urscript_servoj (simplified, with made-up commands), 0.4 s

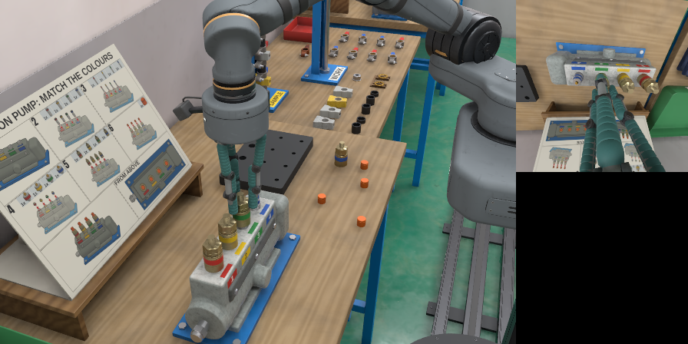R joints 44 -93 49 61 -24 82 161, 484 247 943, 0 0 -100, -70 72 0, 26. Torso joints 749. Base. Camera 182 950 1512, 30 -78 -56, -94 -34 -3
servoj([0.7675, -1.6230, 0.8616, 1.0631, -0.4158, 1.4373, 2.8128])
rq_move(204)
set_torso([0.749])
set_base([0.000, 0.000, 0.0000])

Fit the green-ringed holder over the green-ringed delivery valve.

servoj([0.7697, -1.6252, 0.8641, 1.0645, -0.4138, 1.4335, 2.8110])
rq_move(181)
